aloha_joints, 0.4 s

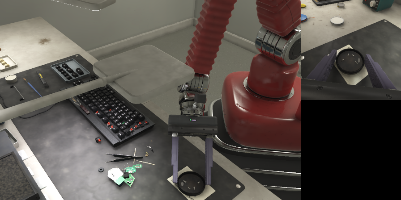R joints -37 27 138 114 49 17, 294 441 22, -4 83 -56, 100 4 -1, 72. Camera 350 953 651, 8 -80 -60, -99 -11 1
[-0.645, 0.473, 2.413, 1.992, 0.856, 0.294, 0.56]

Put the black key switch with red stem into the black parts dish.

[-0.647, 0.471, 2.413, 1.994, 0.851, 0.292, 0.69]
